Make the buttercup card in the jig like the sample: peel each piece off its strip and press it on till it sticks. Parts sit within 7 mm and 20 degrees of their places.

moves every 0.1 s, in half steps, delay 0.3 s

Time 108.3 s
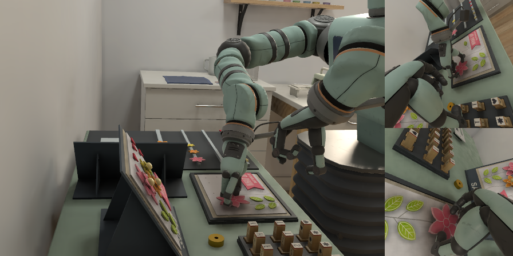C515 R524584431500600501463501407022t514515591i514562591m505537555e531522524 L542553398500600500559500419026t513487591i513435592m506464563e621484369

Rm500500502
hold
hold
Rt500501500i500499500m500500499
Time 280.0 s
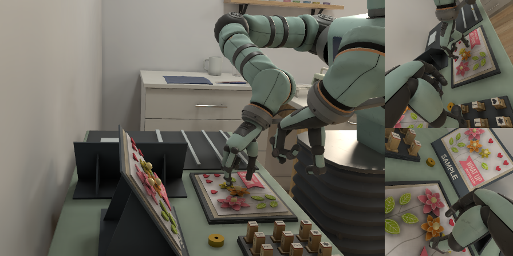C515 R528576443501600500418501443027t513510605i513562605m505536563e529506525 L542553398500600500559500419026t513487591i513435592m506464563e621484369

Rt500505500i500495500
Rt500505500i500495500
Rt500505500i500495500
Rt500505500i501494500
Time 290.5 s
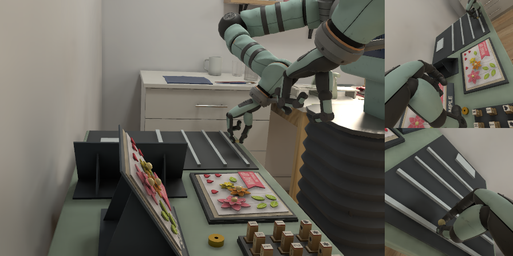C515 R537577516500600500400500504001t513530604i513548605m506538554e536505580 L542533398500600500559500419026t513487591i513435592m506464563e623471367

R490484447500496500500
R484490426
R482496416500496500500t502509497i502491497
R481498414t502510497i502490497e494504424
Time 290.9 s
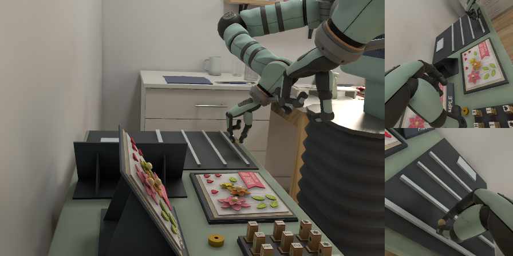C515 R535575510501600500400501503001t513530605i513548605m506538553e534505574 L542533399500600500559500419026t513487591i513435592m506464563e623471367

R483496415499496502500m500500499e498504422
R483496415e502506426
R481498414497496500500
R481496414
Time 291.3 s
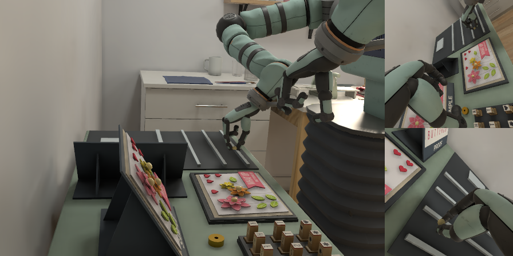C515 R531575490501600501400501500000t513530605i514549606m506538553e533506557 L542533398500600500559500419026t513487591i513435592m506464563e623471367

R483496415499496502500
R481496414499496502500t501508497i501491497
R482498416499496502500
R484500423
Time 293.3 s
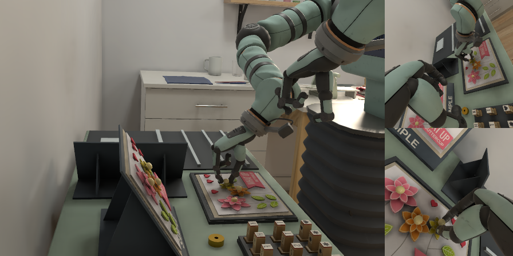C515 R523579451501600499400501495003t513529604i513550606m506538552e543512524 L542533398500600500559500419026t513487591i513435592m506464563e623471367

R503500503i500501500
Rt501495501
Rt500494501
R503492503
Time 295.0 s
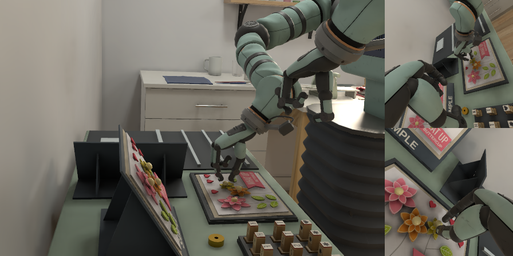C515 R523578451501600499400501495001t513530605i513550606m505537563e542511524 L542533398500600500559500419026t513487591i513435592m506464563e623471367

Rt501505498i501493498m500500499
R502500501t501509496i502489496m500500497
R502504501t501505498i501494498
R503506503m500500497
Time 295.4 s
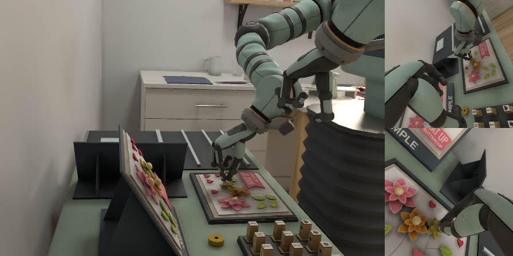C515 R523578451501600499400501495000t512534605i514544606m505536563e542511525 L542533398500600500559500419026t513487591i513435592m506464563e623471367

R503506503m500500497
Rt501507498i501492497
Rm500500498
hold
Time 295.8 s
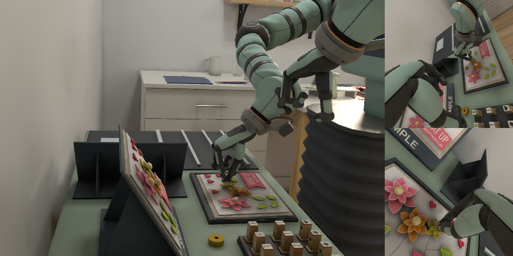C515 R523579451500600499400500495000t513535604i514543605m505536560e543511524 L542533398500600500559500419026t513487591i513435592m506464563e623471367

hold
R503498503m500500499
R503490503
R502482501
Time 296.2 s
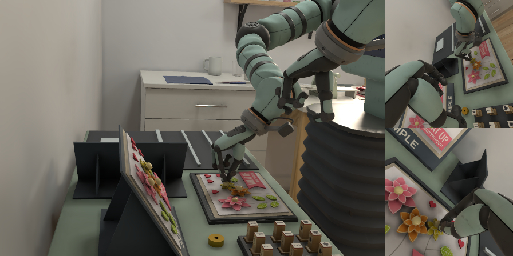C515 R523579451500600499400500495000t513535604i514543605m505537557e543511524 L542533398500600500559500419026t513487591i513435592m506464563e623471367

R505478504500498500500t501508497
R520482514500490500500t501509497i502491497m500501499
R535490524500482500500t501510496i502490496m500501498
R542496528500478500500
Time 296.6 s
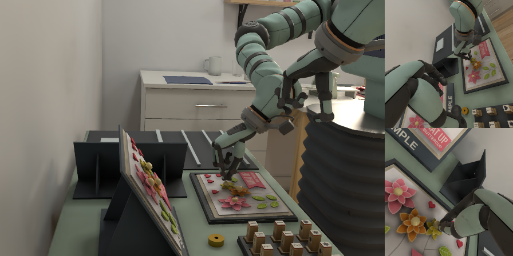C515 R523577451501600499400501495000t513535604i514543605m505537556e542510525 L542534398500600500559500419026t513487591i513435592m506464563e623471367

R544498529500478500500m500500498
R544498529500478500500i501490496
R539496525500478500500t501504499i500496498e489492522
R524496515501486498500t501503499i500496499m500500501
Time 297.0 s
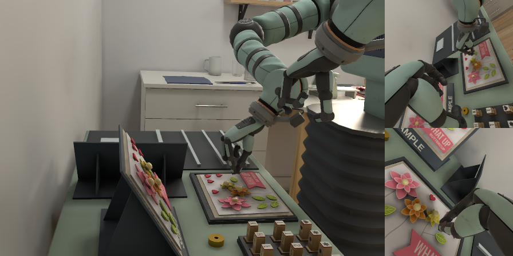C515 R529575455500600499401500483000t512535604i515542605m505538554e539509530 L542533398500600500559500419026t513487591i513435592m506464563e623471367

R509498505i501496499m500500502
R503498503m500500503
hold
Rt501503499i501497499
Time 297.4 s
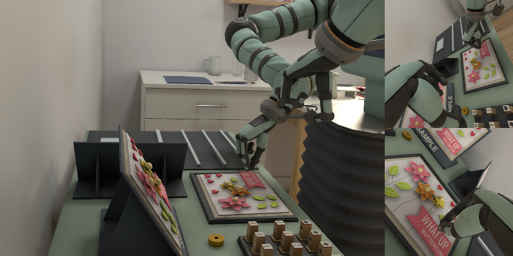C515 R536575460500600500405500469000t512535604i514544606m505537554e537508536 L542533398500600500559500419026t513487591i513435592m506464563e623471367

Rt500498500i499504501
Rt500484502i498519503m500499502
Rt499470502i498537501m500499504
Rt501464500i499537499m500500505
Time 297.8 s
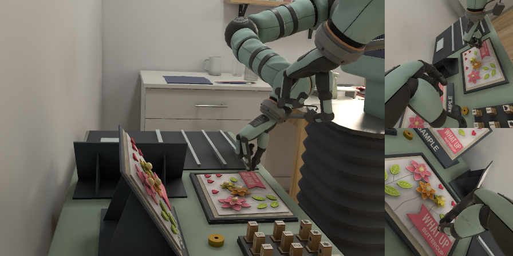C515 R536575460501600500405501469000t512533604i515543606m505537556e537508536 L542533398500600500559500419026t513487591i513435592m506464563e623471367

Rt501471497i500530495m500500502
Rt501481496i500516496m500500502
hold
hold
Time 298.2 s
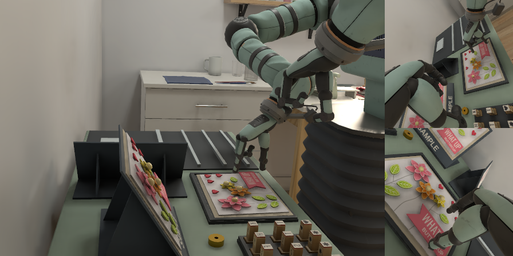C515 R536575460501600500405501469042t512503606i513578607m505537561e537508536 L542533398500600500559500419026t513487591i513435592m506464563e623471367

R496498499499488502500t500506501i500497501m500500501 L507496532500488500500
R493500496499476502500t500510498i500492501 L511496562500476500500
R493500496500472500500t500514493i500489497 L514496585500474500500
R490500497500472500500t500513487i500488491 L517496601500474500500
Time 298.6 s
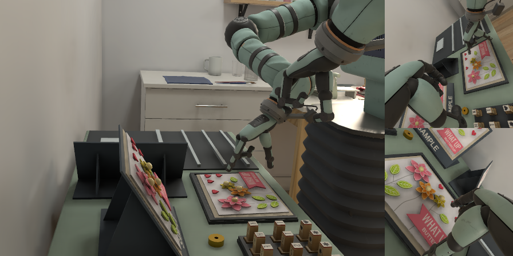C515 R536575460501600500405501468060t513490603i513590604m505536562e537508536 L542534399500600500560500420026t513487591i513435592m506464563e623471367

R488500495500472500500t500511489i500488487 L517498606500472500500
R491500495500472500500t500511493i500490490 L517498601500472500500
R493498496499478502500t501510497i501490495 L513502577502478501500
R496498499497486500500t501510499i501490499 L509508552502484501500
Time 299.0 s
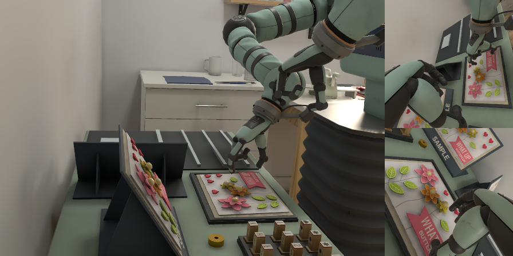C515 R534576458500600500415500447033t513508594i513572597m505536562e535507539 L545534421500600499577499436026t513487591i513435592m506464563e621472367

R498498499498488499500t501510500i501488500 L506512542501488498500
R498498499500488500500t501507500i501495500 L508514546500492500500e463576500
R496498499500488500500i501495500 L508520543500490500500e471674512
R494498498500484500500t500501500i500499500 L505540525500484500500e495754546
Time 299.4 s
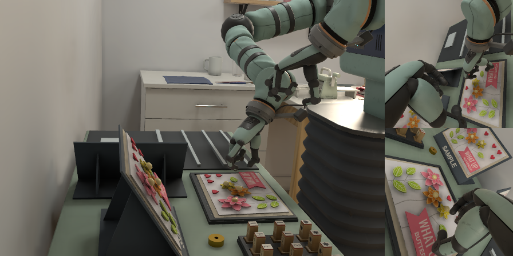C515 R532576458500600500423500437018t514519591i514561592m505536562e535506541 L547535433500600499584500446026t513487591i513435592m506464563e615478366

R494500498500482500500t499495499i500495499m500500499 L504562511500478500500e519732571
R493498496500480500500t500498500i500498500m500501500 L504574511500480500500e533650567
R493498496500476500500t500499499m500501500 L505588512499486502500e545592552
R493500496497472500500t500503499i500498499m500500499 L504600508497492500500e553568542
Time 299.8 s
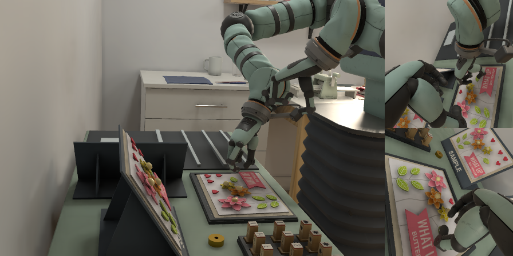C515 R531577457500600500430500428009t515524591i515556592m505536562e534505542 L548543440500600500589500454026t513487591i513435592m506464563e610512370

R493500496497472500500t500503500i500499500m500500501 L503604505e554556538
R491500495500472500500t500501500i500498499m500499500 L503596503
R491500495501472498500i500501500m500500501 L503582500
R490500494500472500500t500501500i500499500 L502562501
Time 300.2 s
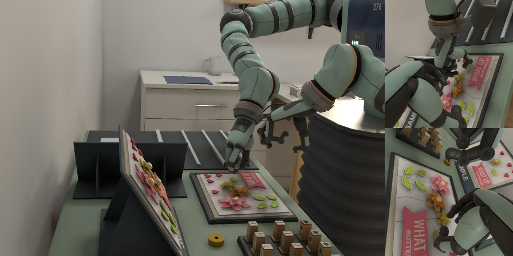C515 R529577455500600499445500416009t514523590i515553591m505537562e533503543 L548563442500600500593500463026t513487591i513435592m506464563e619537382

R490500497500472500500i500501500e498472480 L503544503
R491500498500472500500e501468474 L503526503
R493500496500472500500t500501500
R491500495500472500500
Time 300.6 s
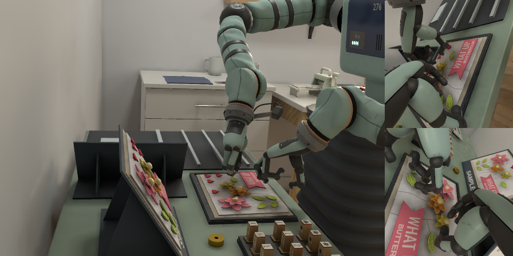C515 R526578454500600500464500407008t514524590i515553591m505537562e533499541 L548580442500600500593500462026t513487591i513435592m506464563e627544388

R490500494499472502500
R490498494499472502500
R493500496500472500500
R491500498500472500500
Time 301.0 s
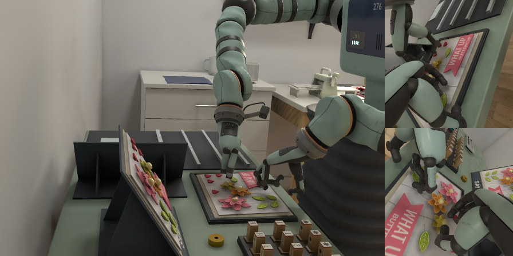C515 R524579452500600500485500401007t514525590i515554591m505537562e534492535 L548582442500600500593500462026t513487591i513435592m506464563e628545389

R490500497500470500500
R494500498499476502500
R500498500499488502500
R502496501 L502498501
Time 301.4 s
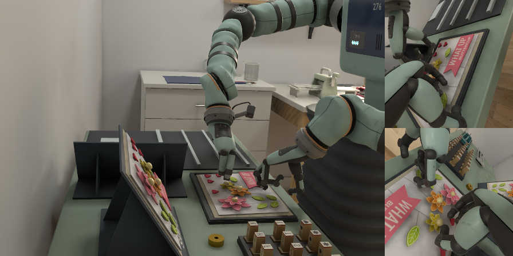C515 R521579451500600500506500400007t514525590i515554591m505537562e535502537 L548582442500600500593500462026t513487591i513435592m506464563e628545389

hold
hold
hold
hold
L500496503
